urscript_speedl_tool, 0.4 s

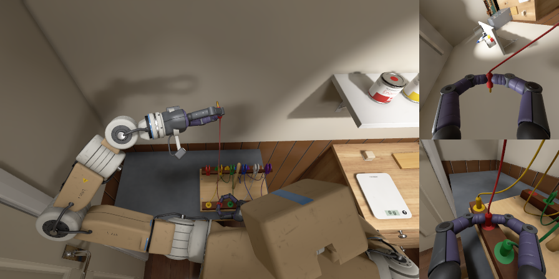R 39 959 317, -87 28 40, 41 0 91, 5, tips 0 -12 129, 0 9 129. L 34 395 354, 95 9 31, -23 86 45, 4, tips 0 11 129, 0 -9 129. Base. Camera 1012, 0 82 57, 100 0 0

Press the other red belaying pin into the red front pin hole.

speedl(in_tool([0.014, 0.001, -0.003, 0.00, 0.00, 0.00]), a=5) # right
rq_move(255) # right
set_thumb([0.000, 0.000, 0.000]) # right
set_index([0.000, 0.000, 0.000]) # right
speedl(in_tool([-0.001, 0.001, 0.000, 0.00, 0.00, 0.00]), a=5) # left
rq_move(255) # left
set_thumb([0.000, 0.000, 0.000]) # left
set_index([0.000, 0.000, 0.000]) # left
set_base([0.000, 0.000, 0.000])
